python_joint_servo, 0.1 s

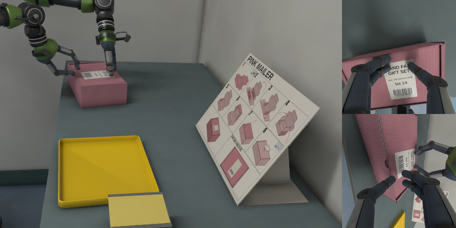R joints -40 16 78 -4 -81 18, 574 139 116, 73 29 -61, 57 23 79, 13, tips 0 -16 146, 12 14 147, -12 14 146. L joints 4 35 50 38 -78 85, 703 201 104, 13 5 -99, 13 -99 -3, 35, tips 0 27 146, 12 -25 147, -12 -25 147. Torso joints 738. Base. Camera 884 -1177 584, 4 90 -43, 100 0 9
right.servo_j([-0.698, 0.271, 1.354, -0.068, -1.420, 0.322])
right.gripper.move(0.013)
right.move_thumb(0.000, -0.016, 0.146)
right.move_index(0.012, 0.014, 0.147)
right.move_middle(-0.012, 0.014, 0.146)
left.servo_j([0.065, 0.610, 0.880, 0.672, -1.363, 1.482])
left.gripper.move(0.035)
left.move_thumb(0.000, 0.027, 0.146)
left.move_index(0.012, -0.025, 0.147)
left.move_middle(-0.012, -0.025, 0.147)
torso.move(0.738)
base.move(0.000, 0.000, 0.000)

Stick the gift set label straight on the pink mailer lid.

right.servo_j([-0.634, 0.070, 1.614, -0.063, -1.400, 0.231])
right.move_thumb(0.000, -0.015, 0.145)
right.move_index(0.012, 0.015, 0.147)
left.servo_j([0.055, 0.552, 1.009, 0.643, -1.401, 1.549])
left.move_index(0.012, -0.025, 0.146)
left.move_middle(-0.012, -0.025, 0.146)
